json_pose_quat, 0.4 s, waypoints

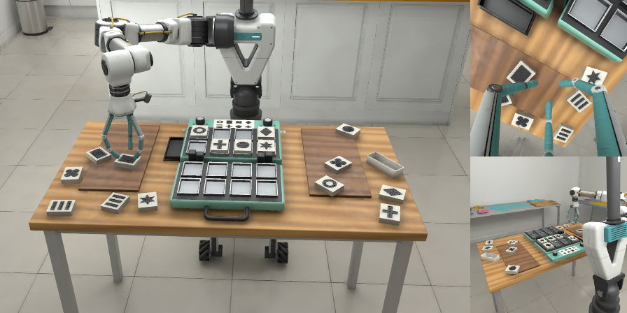R 711 -354 105, 1 0 -100, 100 -2 1, 52, tips 0 -32 199, 28 16 199, -28 16 199. Base. Camera 2102 44 976, -85 -4 -53, -5 100 0
{"arm": {"position": [0.711, -0.354, 0.105], "rotation": [0.002, 0.713, 0.701, 0.005], "gripper": 0.052, "thumb": [0.000, -0.032, 0.199], "index": [0.028, 0.016, 0.199], "middle": [-0.028, 0.016, 0.199]}, "base": [0.000, 0.000, 0.000]}

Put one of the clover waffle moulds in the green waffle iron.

{"arm": {"rotation": [0.002, 0.713, 0.702, 0.004], "middle": [-0.028, 0.017, 0.199]}, "base": [0.051, -0.100, 0.000]}
